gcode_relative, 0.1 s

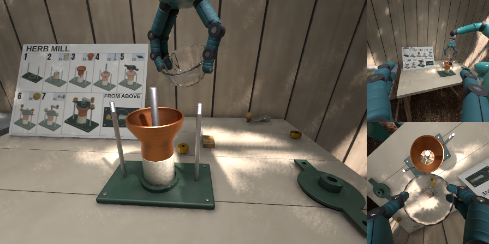R 470 -180 220, 0 1 -100, 87 49 0, 77, tips 0 -48 145, 12 46 147, -12 45 146. L 248 439 376, 68 -72 -11, -73 -69 0, 126, tips 0 75 145, 12 -74 147, -12 -74 147. Base. Head -26 23. Camera 191 -41 235, 83 -41 -39, -44 -90 0

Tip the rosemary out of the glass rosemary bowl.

T1 G91 G1 X2.4 Y-1.1 Z-0.5 A2.2 B1.2 C0.1 S61.9
